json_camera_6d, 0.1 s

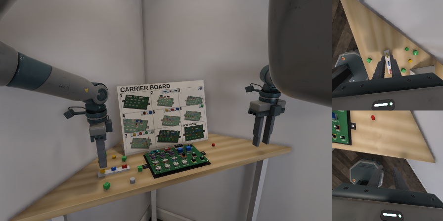R 371 122 723, 0 95 32, 93 -12 34, 40. L -231 189 676, 0 95 33, -31 -31 90, 18. Base. Camera 449, 0 -95 -32
{"right": {"position": [0.371, 0.122, 0.723], "rotation": [-0.360, -0.299, 0.884, 0.933, -0.118, 0.340], "gripper": 0.040}, "left": {"position": [-0.231, 0.189, 0.676], "rotation": [-0.949, 0.106, -0.296, -0.314, -0.308, 0.898], "gripper": 0.018}, "base": [0.000, 0.000, 0.000]}

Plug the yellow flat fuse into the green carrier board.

{"right": {"position": [0.371, 0.122, 0.723], "rotation": [-0.360, -0.299, 0.884, 0.933, -0.119, 0.340], "gripper": 0.040}, "left": {"position": [-0.237, 0.195, 0.675], "rotation": [-0.938, 0.116, -0.327, -0.347, -0.303, 0.887], "gripper": 0.018}, "base": [0.000, 0.000, 0.000]}
